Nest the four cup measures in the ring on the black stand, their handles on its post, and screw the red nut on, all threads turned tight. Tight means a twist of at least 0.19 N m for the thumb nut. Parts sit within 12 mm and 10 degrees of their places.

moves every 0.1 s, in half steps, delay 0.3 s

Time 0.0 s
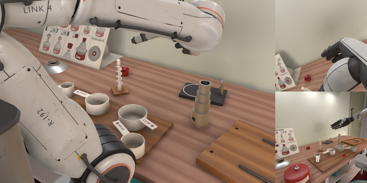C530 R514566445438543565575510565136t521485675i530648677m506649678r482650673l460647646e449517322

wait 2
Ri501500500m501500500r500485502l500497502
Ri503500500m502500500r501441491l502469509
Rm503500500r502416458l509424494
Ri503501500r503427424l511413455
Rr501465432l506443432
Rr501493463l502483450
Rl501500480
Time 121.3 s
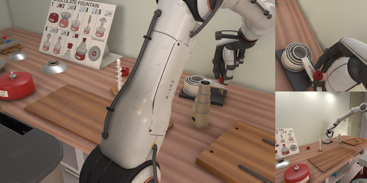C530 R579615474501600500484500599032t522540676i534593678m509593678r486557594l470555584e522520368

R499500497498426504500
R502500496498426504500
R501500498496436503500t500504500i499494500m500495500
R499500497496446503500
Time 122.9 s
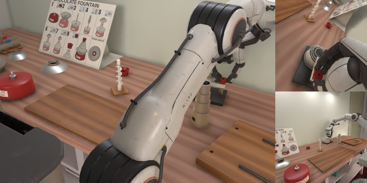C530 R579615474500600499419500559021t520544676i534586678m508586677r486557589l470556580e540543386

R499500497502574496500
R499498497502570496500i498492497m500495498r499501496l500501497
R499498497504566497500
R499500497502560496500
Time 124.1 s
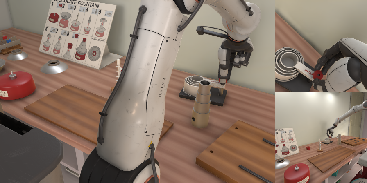C530 R580615474499600500539500592021t521543676i533587678m508586677r486560580l469559572e515516364

R499498497500532500500
R498498499499532497500
R499498497499536497500
R499498497498542499500
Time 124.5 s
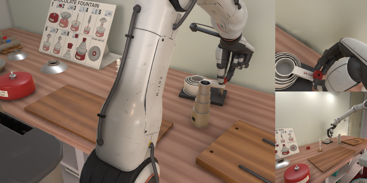C530 R580615474499600500561500580021t521544676i533587678m508586677r486561579l469559572e512515363

R499500497500546500500
R498500499500558500500
R499498497498570499500
R499498497498578499500
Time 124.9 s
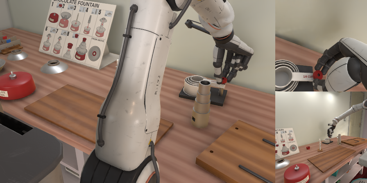C530 R580616474499600500581500559021t521544676i533587678m508586677r486561579l469559572e509515365

R499500497498580499500
R501500498498582499500
R501498498496580500500
R499500497497578501500t500507498i499496499m500498499
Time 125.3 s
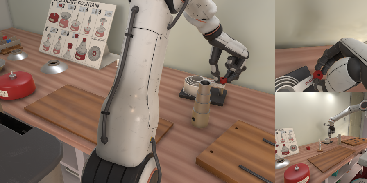C530 R580615474500600501600500510021t521544676i533587678m508586677r486561579l469559572e509518372

R499500497497578501500t500501500i500501500m500501500
R499498497497570501500t500499500
R499500497499558502500t501499500i500502500m500502500
R499500497499540502500t501499500i500503500m500502500
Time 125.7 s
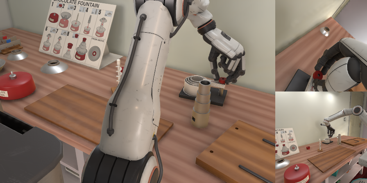C530 R579615474501600501588500452022t521543677i533587678m508586677r486561579l469559572e512529387

R499502497498518504500t501498500i500503500m500503500
Rt501497500i500503500m500503500
R499500497t500498500i500503500m500503500r500499502l500499502
Rt500500499m500503500
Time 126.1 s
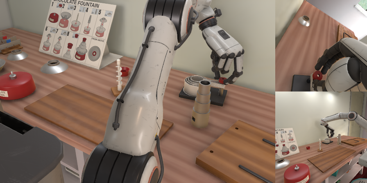C530 R579615474501600500564500424027t521541677i533589678m509588678r486561579l469559572e516541399

R499498497500488500500t500501500r500497508l500499506
R501498498500470500500r500498506l502496506
R499496497500450500500l501498508
R499496497502436501500r500497505
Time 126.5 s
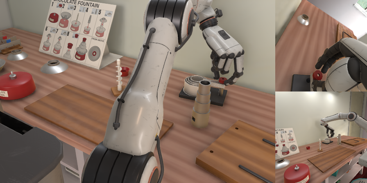C530 R579616474500600500565500424032t521539676i533593678m509592678r486560581l468558574e517543400

R498496499502428501500r500498505l500501504
R498496499502422501500
R498498499503420499500r500501502l501500502
R499496497503420499500r500501502
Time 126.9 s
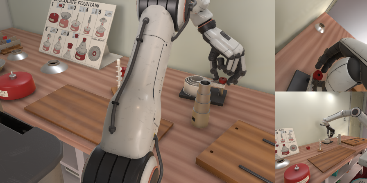C530 R579616474500600499589500455032t521539677i533593678m509593678r486556589l469556582e513532391

R499496497503418499500
R499496497504420502500
R499496497504426502500
R501496498504438500500
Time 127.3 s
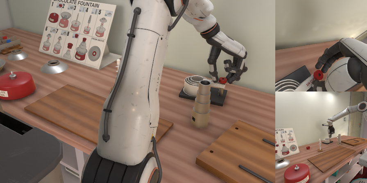C530 R579616474500600499599500514032t521539677i533593678m509593678r486557593l470556584e509521376

R501496498504448500500
R502496496503456499500
R502494496503462499500
R502496496502466501500
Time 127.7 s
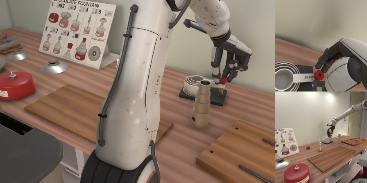C530 R579616474500600499579501561032t521539677i533593678m509593678r486557593l470556584e509516366

R502498496501468503500
R501498498501470503500
R501498498502468501500
R499498497502468501500
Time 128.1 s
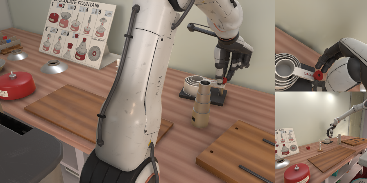C530 R579616474501600499559500581032t521540677i533593678m509593678r486557593l470556584e511515364

R500498496502466501500
R501496498502464501500
R501498498501460503500
R501498498501454503500
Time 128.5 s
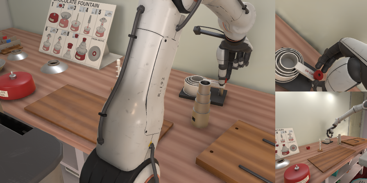C530 R579616474501600499538500593032t521540677i533593678m509593678r486557593l470556584e513516364

R501498498501450503500
R499498497501444503500
R501500498501440503500
R501500498501434503500
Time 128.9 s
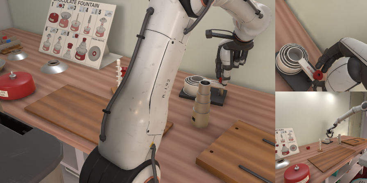C530 R579616474501600500506500600032t521540677i533593678m509593678r486557593l470556584e518518366

R501498498499428502500
R499498497498424504500
R499500497498424504500
R501500498498426504500
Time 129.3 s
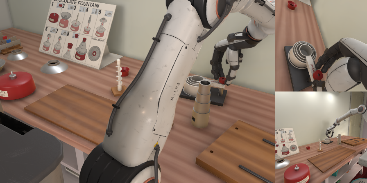C530 R580616474501600501460500592032t521540677i533593678m509593678r486557593l470556584e527524372

R501500498496434503500t500506500i500495500m500496500
R499500497496446503500
R496500498496466503500i500495500m500496500
R497500496497484501500t500500499i500499500m500496501
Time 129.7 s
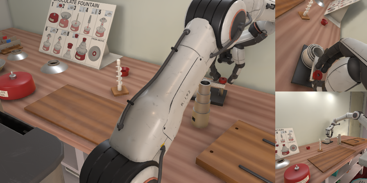C530 R580615474501600501417500556032t521540677i533593678m509593678r486557593l470556584e538538383

R499500497m500496500
Rm500499500
Rt500508499i500496499m500499499
R499498497500510500500t501511498i499495498m500498498r500500496l500500496
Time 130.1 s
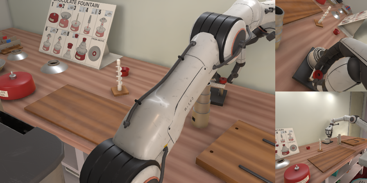C530 R580615474500600501407500537024t522543677i534589678m509588678r486557593l470556584e543550390

R499498497500528500500t500509499i499495499l501500496
R499498497500546500500t501509498m500496499r500500496
R499498497500562500500t501511498i499495499m500496499r500500496l501501496
R497498496501572498500t502512497i499494498m500495498r500500496
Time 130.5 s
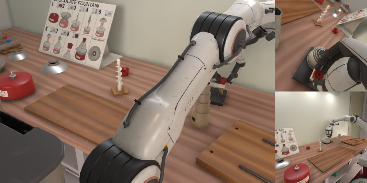C530 R580616474500600500409500542022t521544676i534588678m509587677r486557591l470556582e543549389

R497498496503576499500t502513497i499493498m500494498r500501496l501501497
R497498496504576497500t502515496i499492498r499501496l500501497
R497498496504574497500m500494498r499501496l500501497
R496498498502570496500r499501496l500501497
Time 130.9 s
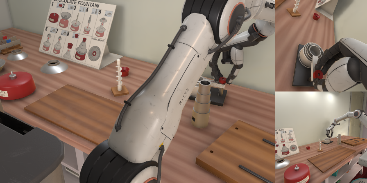C530 R580616474500600499438501578021t521545677i533588678m509587677r487557586l470557578e536535380

R496498498501564498500l500501497
R496498498501560498500
R498498499502552496500r500502499l500501498
R496498498502546496500
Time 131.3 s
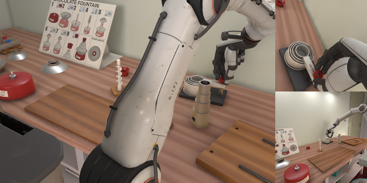C530 R580616474499600499487501599021t521545677i534587678m509587678r486558582l469558574e525522370

R498498499502542496500
R498498499499540497500r499502499
R498498499499536497500
R498498499499534497500
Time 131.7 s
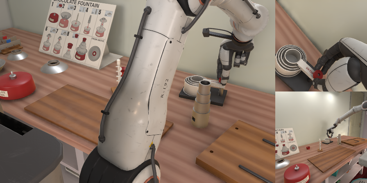C530 R580616474499600500525500597021t521545677i534587678m509587678r486559580l469560572e517517365

R498498499501532498500
R497498501500532500500
R497498501498532499500
R497498501499532497500
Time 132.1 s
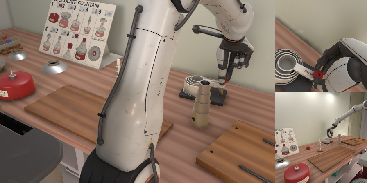C530 R580616474500600500551500586021t521545677i534587678m509587678r485561580l469560572e513516363

R496498498499536497500
R496498498498540499500
R497498501498546499500
R497498501498558499500
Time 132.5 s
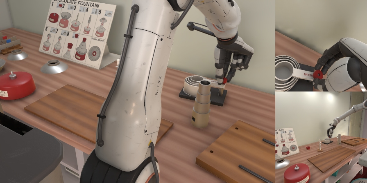C530 R579616474500600500570500571021t521545677i534587678m509587678r485561580l469560572e510515364

R498498499499570497500
R498498499499576497500
R497498501498582499500
R500498500498582499500
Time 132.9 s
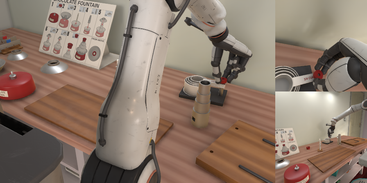C530 R579616474499600500592501539021t521545677i534587678m509587678r485561580l469560572e509516367

R500498500498582499500
R500498500497580501500t502508498i499496499m500497499
R500498500497576501500t500501500i500501500m500501500
R500498500497568501500t500499500
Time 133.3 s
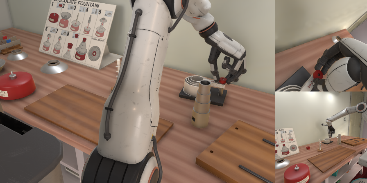C530 R579616474500600501598500480021t521545677i534587678m509587678r485561580l469560572e510523380

R498500499497556501500t500499500i500502500m500502500
R499500497497540501500t501498500i500502500m500502500
R499500497t501497500i500503500m500503500
R499500497499504502500t501496500i500505500m500504500r500500504l501498505
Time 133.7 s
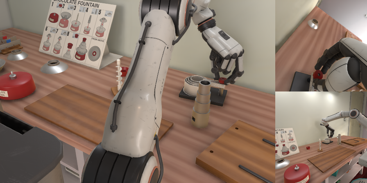C530 R579616474500600501574500433024t520544677i534589679m509589678r485561580l469560572e514536395

Ri500503500m500502500r500499506l500498504
Rt500499500r501495507l500497508
Rr501498508l500499505
Rr500501505l500500505
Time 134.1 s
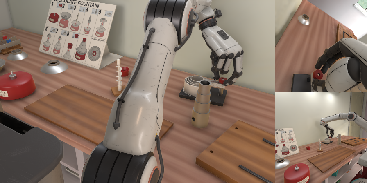C530 R579616474500600500564500423031t521540677i534593679m509593678r485560582l469558574e517543400

R502498496r500501505l501500502
Rl501500502
Rr500499502l501500502
Rr500499502l501500502
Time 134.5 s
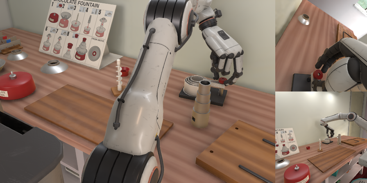C530 R579616474500600500564500424032t521540677i534594679m509593678r486559590l469557581e517543400

Rl500499502
R501498498500498500500
R501498498500480500500l500499501
R499498497500460500500
R499494497502444501500
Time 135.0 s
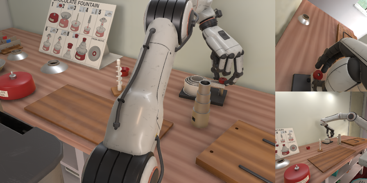C530 R579616474500600500565500424032t521540677i534594679m509593678r486557594l469556584e517543400

R499494497503432499500
R499496497503424499500
R499498497502422501500
R499496497502420501500
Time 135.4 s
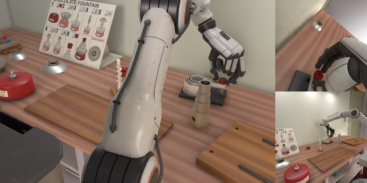C530 R579616474499600499586500449032t521540677i534594679m509593678r486557594l469555585e514535394

R499496497503418499500
R499496497503418499500
R500496496504420500500
R502496496504430500500
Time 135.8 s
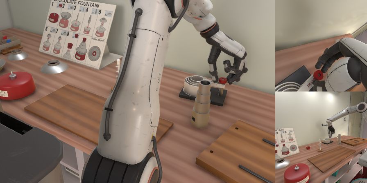C530 R579616474499600499600501506032t521540677i534594679m509593678r486557594l469555585e510522379

R502494496504444500500
R501496498502454501500
R502494496502462501500
R502496496502464501500
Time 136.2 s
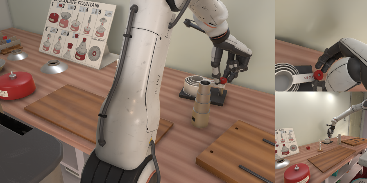C530 R579616474500600499582501558032t521540677i534594679m509593678r486557594l469555585e509516367

R502498496504466502500
R501498498502468501500
R501498498502470501500
R499498497502468501500
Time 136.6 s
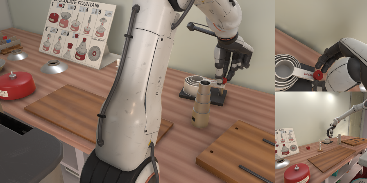C530 R579616474500600499561501579032t521540677i534594679m509593678r486557594l469555585e511515364

R502498496502466501500
R501498498502464501500
R501498498501462503500
R499498497501458503500
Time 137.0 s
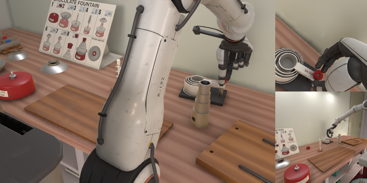C530 R580616474501600499540500591032t521540677i534594679m509593678r486557594l469555585e513516363

R499498497501454503500
R501498498501446503500
R501498498501442503500
R501498498501436503500
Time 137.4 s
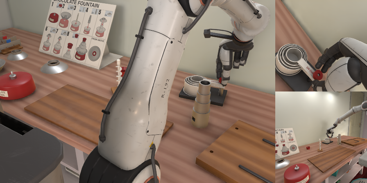C530 R580616474501600500511500599032t521540677i534594679m509593678r486557594l469555585e518518365

R499498497499430502500
R501500498499428502500
R501500498498424504500
R501500498498426504500
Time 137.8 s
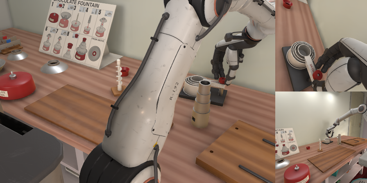C530 R580615474501600500466500594032t521540677i534594679m509593678r486557594l469555585e526523371

R499500497498430504500t500504500i500495500m500497500
R499500497496440503500t500506500i500493500m500494500
R499500497496454503500t500506500i500493500
R496500498496476503500t500506499i500497499m500494499
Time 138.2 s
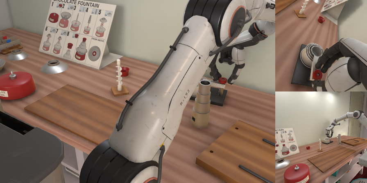C530 R580615474501600502421500562032t521540677i534594679m509593678r486557594l469555585e537537381

Rt500503499i499496499m500498499
Rt501509497i499493498m500497498r500500497l501500498
R499500497498500499500t502515496i499491498m500495498r500500496l501501496
R499500497498502499500r500500496
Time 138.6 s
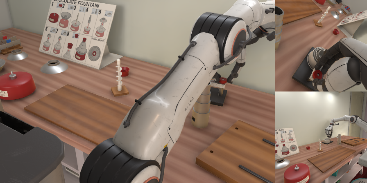C530 R580615474500600501407499537023t521544677i534589679m509587678r486557594l469555585e543550390

R500500496500518500500r500500496l501501496
R500500496500538500500t502515496m500495498r500500496l501501497
R500500496500554500500t503516495i498492497m499494497r500500496l501501497
R499500497501566498500r500501496l500501497
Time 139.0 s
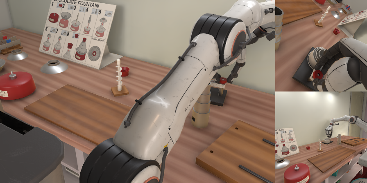C530 R580616474500600500408500539021t521544677i535587679m509587678r486557590l470556581e543551390

R499498497501574498500r499501496l500501497
R497498496504578497500m500494498r499501496l500501497
R500498496504578497500
R498498495504572497500t503516496i498491498r500501497l500501497
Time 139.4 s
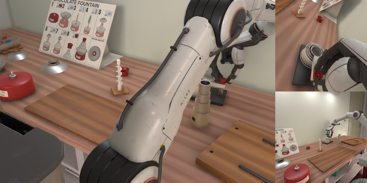C530 R580616474500600499432501573021t520545676i534587678m508587677r487557585l470558577e537537382

R497498496502566496500
R497498496502564496500
R499498497502558496500t504515496r499502499
R499498497501550498500
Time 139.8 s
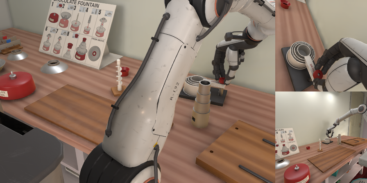C530 R580616474499600500481500598021t521545676i534588679m509587677r486558581l469559573e526524371

R498498499499544497500
R498498499499540497500r500502499
R497498496499538497500
R499500497499534497500
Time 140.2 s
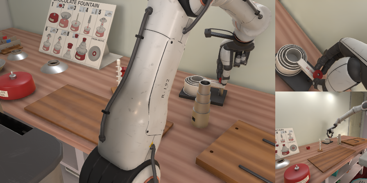C530 R580616474499600500522500598021t522545676i534588679m509587677r485560580l469559572e518518365

R498500499499532497500
R498498499501532498500
R496498498501532498500
R498498499498532499500
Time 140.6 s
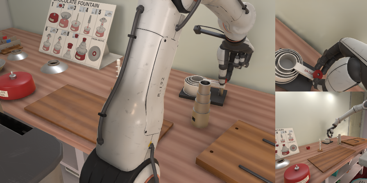C530 R580616474499600500548500588021t522545676i534588679m509586677r486561579l469559572e513516363

R498500499498534499500
R498500499498538499500
R496500498498544499500
R498500499498550499500
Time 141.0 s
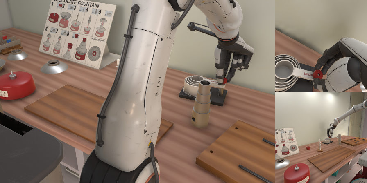C530 R580616474499600500568500573021t521545677i534588679m509587677r486561579l469559572e511515363

R498500499498562499500
R498498499498574499500
R498500499496580498500
R498500499496582498500
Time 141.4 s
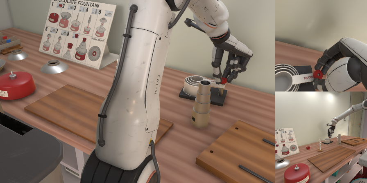C530 R579616474499600501589500545021t521545676i534588679m509587677r486561579l469559572e509516366

R498498499496582498500
R498498499497578501500t502512497i499493498m500496499
R500500500497578501500t500504499i500498499m500499499
R499500497497574501500t500499500i500501500m500501500
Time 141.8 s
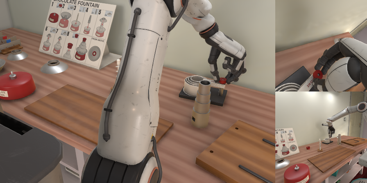C530 R579616474500600501599500487021t521545677i534588679m509587677r486561579l469559572e509522378

R499500497497564501500i500502500m500501500
R499500497499550502500t501499500i500502500m500502500
R499500497499528502500t501498500i500503500m500502500
R499500497t501496500i500505500m500504500r500499502l500499502
